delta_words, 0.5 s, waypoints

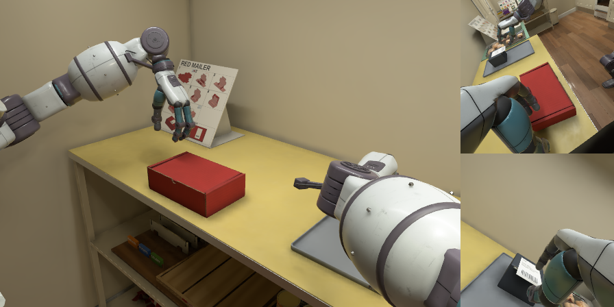R 323 413 725, 38 81 44, 54 -58 60, 21, tips 21 29 153, 22 87 155, 9 54 93. L -184 379 1056, -20 98 1, -79 -17 60, 61, tips 22 -17 153, 29 -99 155, 6 -99 155. Base. Camera 1377, 0 40 92, 100 0 0

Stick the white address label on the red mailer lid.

R right 3 down 15 away 5 tipaway 0 open 1t500499500i500500500m500500500 L right 0 close 1t500500500i500501500m500500499 B500500500
